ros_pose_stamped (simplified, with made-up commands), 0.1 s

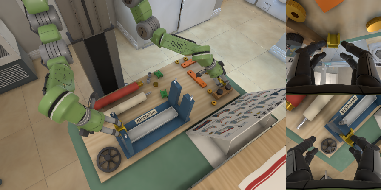R 554 -187 195, 0 27 -96, 67 72 20, 90, tips 18 -53 147, 18 53 146, -18 53 146, -18 -53 146. L 557 477 58, 32 58 -75, -88 48 1, 40, tips 19 28 146, 18 -28 146, -18 -28 146, -18 28 146. Base. Camera 851 -181 800, -48 26 -83, 51 86 -3
right_pose: {position: {x: 0.5545, y: -0.1872, z: 0.1951}, orientation: {x: -0.354, y: -0.926, z: -0.126, w: 0.050}}
right_gripper: {position: 0.0904}
right_thumb: {thumb_x: 0.0184, thumb_y: -0.0534, thumb_z: 0.1466}
right_index: {index_x: 0.0184, index_y: 0.0530, index_z: 0.1464}
right_middle: {middle_x: -0.0184, middle_y: 0.0530, middle_z: 0.1464}
right_ring: {ring_x: -0.0184, ring_y: -0.0530, ring_z: 0.1464}
left_pose: {position: {x: 0.5574, y: 0.4773, z: 0.0582}, orientation: {x: -0.475, y: 0.807, z: 0.181, w: 0.302}}
left_gripper: {position: 0.0395}
left_thumb: {thumb_x: 0.0186, thumb_y: 0.0276, thumb_z: 0.1461}
left_index: {index_x: 0.0184, index_y: -0.0279, index_z: 0.1461}
left_middle: {middle_x: -0.0184, middle_y: -0.0282, middle_z: 0.1465}
left_ring: {ring_x: -0.0184, ring_y: 0.0276, ring_z: 0.1461}
base: {forward: 0.0000, left: 0.0000, turn_left: 0.000}

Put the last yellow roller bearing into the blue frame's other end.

right_pose: {position: {x: 0.5546, y: -0.1875, z: 0.1821}, orientation: {x: -0.354, y: -0.925, z: -0.127, w: 0.050}}
right_gripper: {position: 0.0906}
right_thumb: {thumb_x: 0.0184, thumb_y: -0.0533, thumb_z: 0.1469}
right_index: {index_x: 0.0184, index_y: 0.0533, index_z: 0.1468}
right_middle: {middle_x: -0.0184, middle_y: 0.0533, middle_z: 0.1468}
right_ring: {ring_x: -0.0184, ring_y: -0.0533, ring_z: 0.1468}
left_pose: {position: {x: 0.5576, y: 0.4771, z: 0.0508}, orientation: {x: -0.474, y: 0.807, z: 0.181, w: 0.302}}
left_gripper: {position: 0.0354}
left_thumb: {thumb_x: 0.0186, thumb_y: 0.0246, thumb_z: 0.1461}
left_index: {index_x: 0.0184, index_y: -0.0249, index_z: 0.1461}
left_middle: {middle_x: -0.0184, middle_y: -0.0242, middle_z: 0.1465}
left_ring: {ring_x: -0.0184, ring_y: 0.0246, ring_z: 0.1461}
base: {forward: -0.0001, left: 0.0001, turn_left: 0.000}
